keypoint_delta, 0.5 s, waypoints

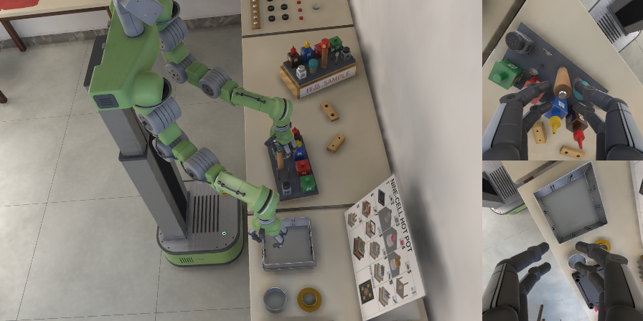R -62 1383 643, 0 100 0, 93 0 -38, 40, tips 19 -28 146, 18 28 147, -18 28 146, -18 -28 146. L 3 1473 1066, 0 100 0, -70 0 71, 34, tips 18 26 146, 18 -25 146, -18 -25 146, -18 25 146. Base. Camera 1612, -9 82 57, 99 11 0

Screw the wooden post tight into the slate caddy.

R500501499497499502505499499t500500500i500500500m500500500r500501500 L482499504481501442517501558t500500500i500500500m500501500r500500500 B500500500
